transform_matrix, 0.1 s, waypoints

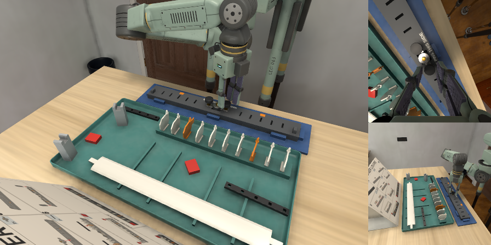R 491 111 67, 0 0 -100, -92 39 0, 33. Base. Camera 1009 312 468, -61 -42 -67, -55 83 -2
matrix: -0.393 -0.919 0.002 0.491 -0.919 0.393 0.004 0.111 -0.004 0.000 -1.000 0.067; gripper: 0.033
base: 0.000 0.000 0.000

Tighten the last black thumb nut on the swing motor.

matrix: -0.912 -0.409 0.005 0.491 -0.409 0.912 0.003 0.111 -0.006 0.000 -1.000 0.066; gripper: 0.018
